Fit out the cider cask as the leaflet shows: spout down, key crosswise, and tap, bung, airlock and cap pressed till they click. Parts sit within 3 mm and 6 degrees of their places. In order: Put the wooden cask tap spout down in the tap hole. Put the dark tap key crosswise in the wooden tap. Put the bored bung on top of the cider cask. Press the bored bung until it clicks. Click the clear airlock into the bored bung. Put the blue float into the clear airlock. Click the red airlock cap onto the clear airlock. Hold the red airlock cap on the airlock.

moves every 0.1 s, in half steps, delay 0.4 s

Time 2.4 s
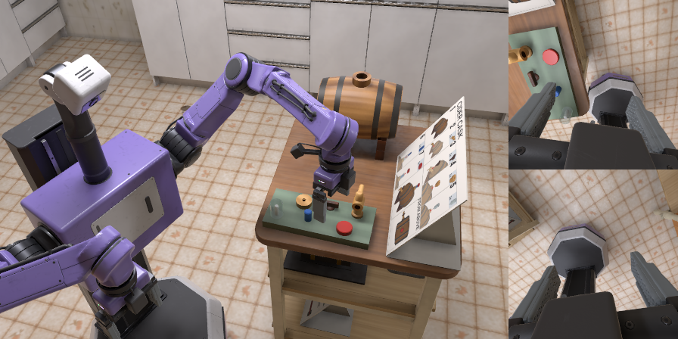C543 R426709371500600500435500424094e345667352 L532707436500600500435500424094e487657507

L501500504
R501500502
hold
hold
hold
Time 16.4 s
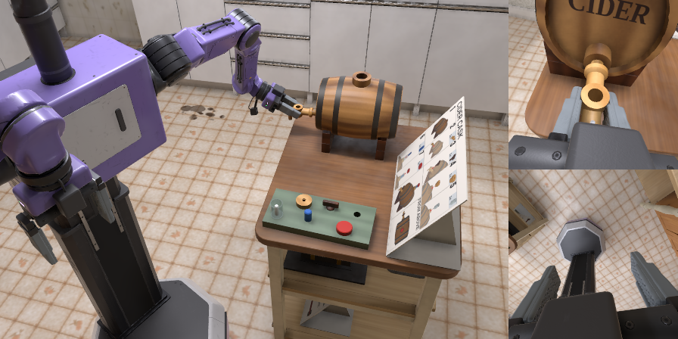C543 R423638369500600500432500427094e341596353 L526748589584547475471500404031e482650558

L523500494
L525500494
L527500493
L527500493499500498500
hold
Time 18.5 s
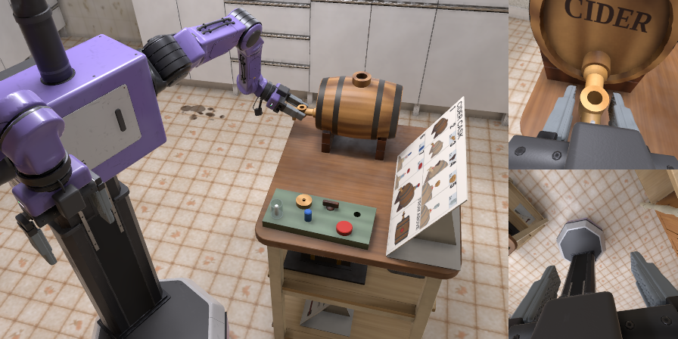C543 R423638369500600500432500427094e341596353 L529746589584547474471500404045e483650558

L469452406529522513523e554410439
L472474382538534519500
L473490374544540523500
L477502369548548525500
L481508368546552526500
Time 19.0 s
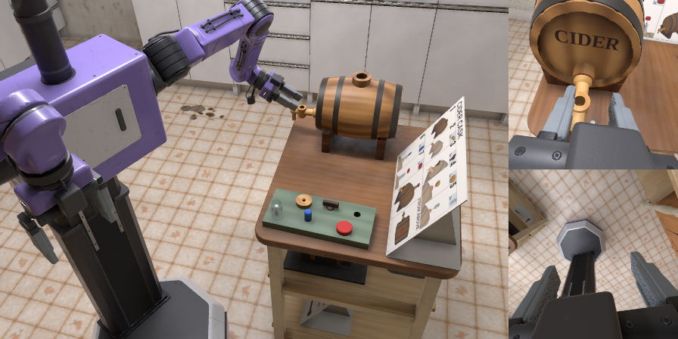C543 R423638369500600500432500427094e341596353 L523733581580554474465508407057e494634549

L490510367544554527500
L499510368540556528500
L510508370537558528500
L519508373534560527500
L532508376530560528500e506462378
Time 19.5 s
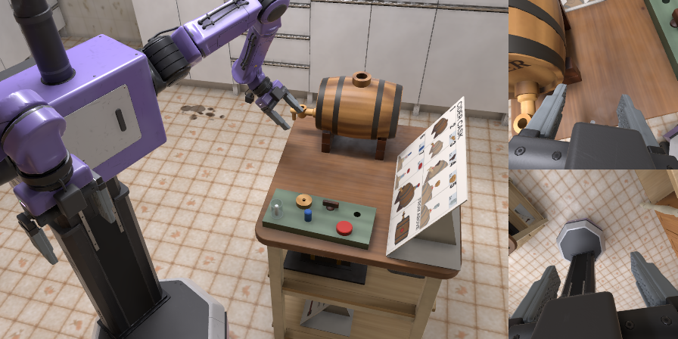C543 R423638369500600500432500427094e341596353 L518733553560576473434528430068e502617530

L541508382527562527500
L553506388524562527500
L562506394520564528500
L566510396515564528500
L564518397511562526500
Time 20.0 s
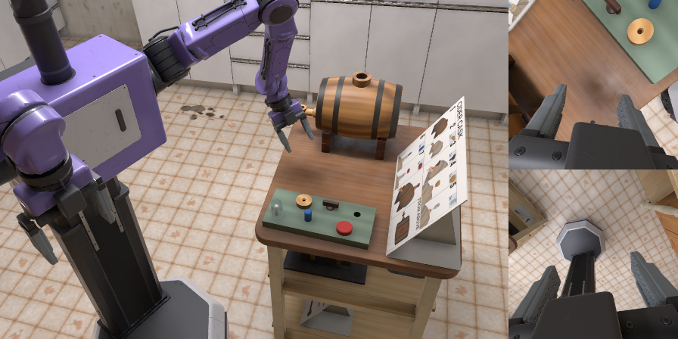C543 R423639369500600500432500427094e341596353 L523735525530592475406524475068e505608504

L558534402509552523500
L549548411506540518500
L531556433503524510500
L515554459
L504536482
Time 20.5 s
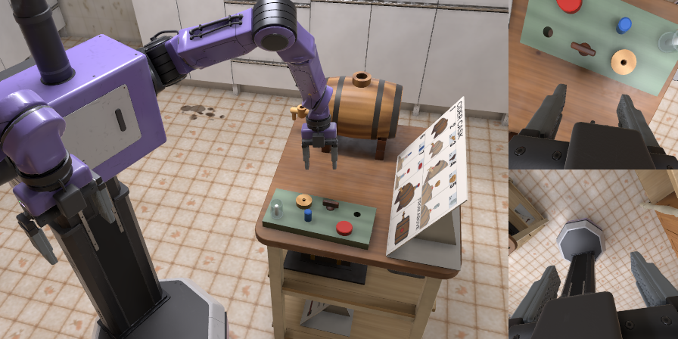C543 R423639369500600500432500427094e341596353 L537738502500598479403505523068e504614479

L501518494
hold
hold
hold
L499520496
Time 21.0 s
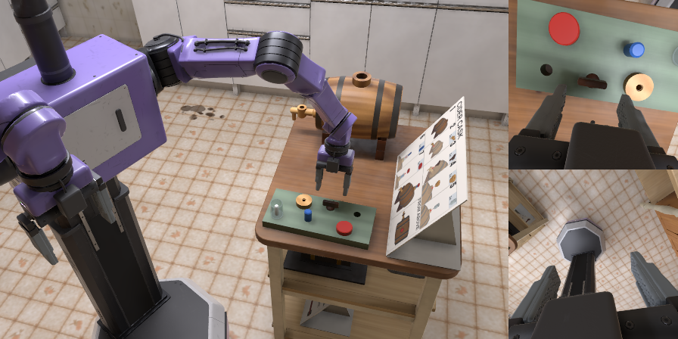C543 R423638369500600500432500427094e341596353 L541748492493598481406499534068e505626474

L497540492
L496556491
L497556490
L497546490
L497534492
